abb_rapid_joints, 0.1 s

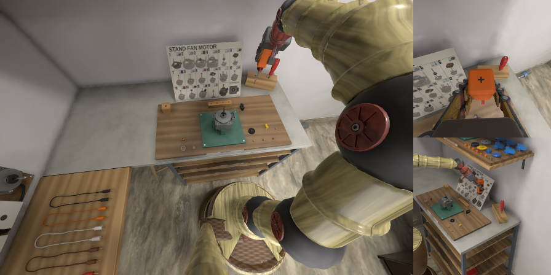R joints 3 -4 19 89 -6 38 10, 696 -56 287, 62 -10 -78, -17 -99 0, 41. Torso joints 24. Camera 41 193 677, 47 2 -88, 3 -100 0
MoveAbsJ [3.4,-4.4,19.1,89.1,-6.0,37.6,9.7], vmax, fine, tool0;
g_MoveTo 41.1;
Set_torso [24.4];

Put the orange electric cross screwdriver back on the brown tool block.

MoveAbsJ [4.4,2.5,18.3,82.5,-6.0,37.2,9.7], vmax, fine, tool0;
g_MoveTo 30.4;
